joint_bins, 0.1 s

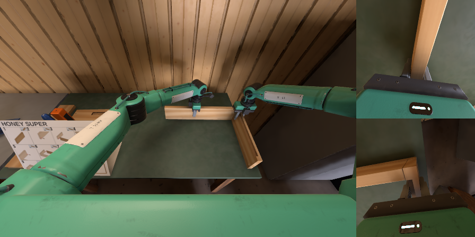R joints 94 51 -120 86 -85 64 34, 632 -386 868, 0 1 -100, -2 -100 -1, 22. L joints 75 -8 -91 45 79 -80 -37, 682 -111 854, 0 1 -100, -100 2 0, 22. Torso joints 672. Base. Head 0 50. Camera 134 -3 1458, 64 0 -77, 0 -100 0

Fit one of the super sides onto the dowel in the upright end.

128 128 127 129 126 127 130 0 129 129 125 130 130 129 128 1 129 128 128 128 128 128
